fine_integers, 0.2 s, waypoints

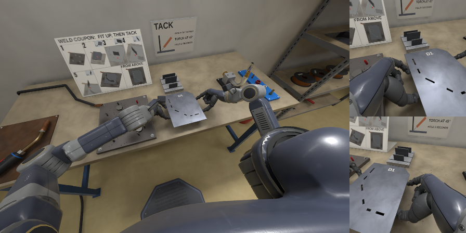R 452 -278 38, 3 57 -82, 100 -5 0, 39, tips 18 13 124, 22 100 126, 6 34 76, -9 33 67, -20 34 60. L 463 -85 37, 2 -57 -82, -100 -3 0, 30, tips 19 -13 124, 21 -81 125, 5 -34 76, -9 -33 67, -20 -34 61. Base. Camera 102 -23 510, 56 -17 -81, -29 -96 0
45230,-27832,3762,-19222,-18325,-6090,3923,1805,1283,12424,2198,9981,12618,557,3430,7600,-939,3300,6737,-1964,3448,6042,46346,-8499,3719,19039,-18551,5933,2999,1874,-1254,12433,2106,-8058,12523,536,-3450,7598,-941,-3251,6719,-1980,-3444,6051,0,0,0

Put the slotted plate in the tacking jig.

45143,-27124,3887,-19203,-18322,-6083,3894,2005,1283,12424,2198,10081,12518,558,3428,7587,-969,3297,6751,-1853,3435,6076,46359,-9183,3859,19040,-18544,5945,2980,1884,-1281,12455,2107,-8062,12522,536,-3415,7652,-888,-3235,6764,-1940,-3403,6028,-5,1,-2
